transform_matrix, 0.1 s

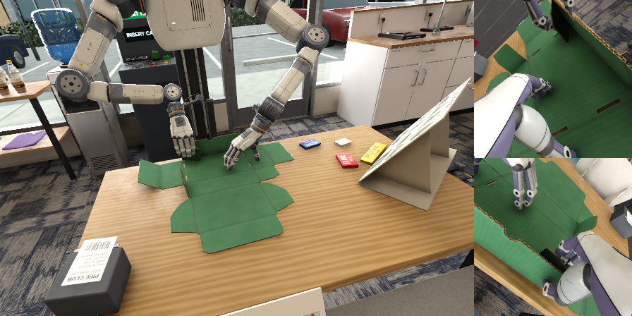R 296 -93 46, 0 0 -100, 100 7 0, 25, tips 15 29 122, 20 67 124, 4 71 124, -12 70 122, -28 72 110. L 403 86 15, 1 -3 -100, -2 100 -3, 96, tips 16 12 122, 21 -106 124, 4 -107 125, -13 -107 122, -28 -104 102. Base. Camera 1178 -124 528, -83 20 -53, 28 96 -7
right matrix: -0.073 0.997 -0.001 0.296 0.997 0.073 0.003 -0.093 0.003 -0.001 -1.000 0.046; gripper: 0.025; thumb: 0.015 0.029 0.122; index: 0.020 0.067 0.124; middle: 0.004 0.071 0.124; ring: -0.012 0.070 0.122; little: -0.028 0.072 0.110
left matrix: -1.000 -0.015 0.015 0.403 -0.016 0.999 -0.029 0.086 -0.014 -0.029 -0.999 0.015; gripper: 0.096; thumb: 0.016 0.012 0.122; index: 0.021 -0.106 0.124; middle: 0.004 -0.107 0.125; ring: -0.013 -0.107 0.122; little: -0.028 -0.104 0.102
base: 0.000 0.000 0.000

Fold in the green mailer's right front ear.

right matrix: -0.072 0.997 -0.001 0.297 0.997 0.072 0.003 -0.092 0.004 -0.001 -1.000 0.053; gripper: 0.012; thumb: 0.017 0.039 0.121; index: 0.020 0.061 0.123; middle: 0.004 0.067 0.124; ring: -0.012 0.066 0.122; little: -0.028 0.068 0.110
left matrix: -1.000 -0.015 0.002 0.401 -0.015 1.000 -0.020 0.090 -0.002 -0.020 -1.000 -0.001; gripper: 0.088; thumb: 0.016 0.008 0.123; index: 0.022 -0.105 0.125; middle: 0.002 -0.104 0.127
